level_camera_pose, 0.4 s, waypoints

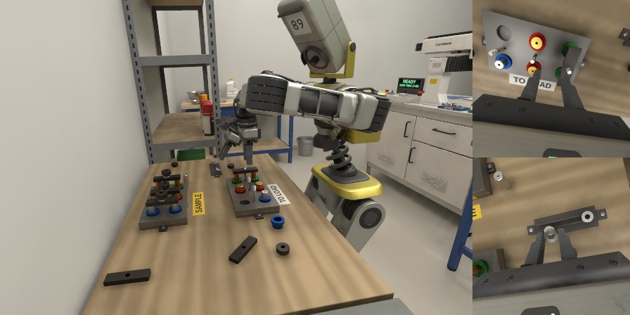R -80 366 1061, -51 86 -9, -16 1 99, 25. L 30 308 850, 0 100 0, -16 0 99, 38. Base. Camera 440, -1 33 94, 100 4 0
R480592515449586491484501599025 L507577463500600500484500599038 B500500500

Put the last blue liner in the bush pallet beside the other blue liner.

R497583486487599498484500599000 L519581428500600500484500599057
